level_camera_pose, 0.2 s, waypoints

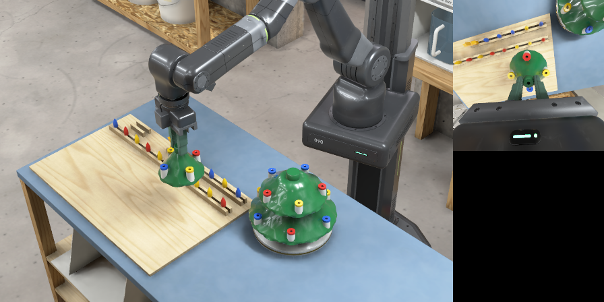R -159 1089 1377, 0 100 0, 54 0 -84, 24. Base. Camera 1298, -3 63 78, 100 4 0
R460772594500600500554500416024 B500500500

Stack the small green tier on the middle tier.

R471765591500600500551500414000
